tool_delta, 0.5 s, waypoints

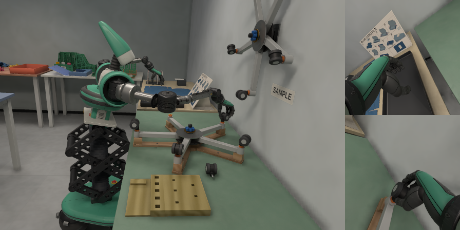R 359 460 1450, 15 98 12, 78 -19 60, 41, tips 16 20 124, 20 74 125, 5 78 126, -13 66 121, -27 69 110. L -107 384 1996, 0 100 -1, -97 0 -25, 54, tips 15 -12 124, 21 -81 125, 4 -82 126, -12 -82 121, -27 -84 110. Base. Camera 590, 2 31 95, 100 -6 0

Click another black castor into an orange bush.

R499502498500500500485t505551476i500471491m500480494r500501501l500500500 L501501500500500501501t500500500i500499500m500499500r500500500l499500500 B500500500
